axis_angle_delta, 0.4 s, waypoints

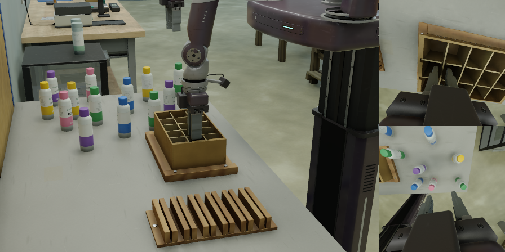R 250 -486 293, -1 0 -100, -1 -100 0, 47. L 387 5 99, 0 0 -100, -15 -99 0, 21. Base. Camera 906 1162 625, -37 -85 -37, -92 40 0

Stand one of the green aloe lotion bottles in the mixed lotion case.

right position: 4.8 6.3 -4.0; rotation: -0.12 -0.18 -0.98 3.0
left position: -1.3 3.8 8.0; rotation: -0.15 -0.46 0.88 0.2
base: 0.0 0.0 0.0
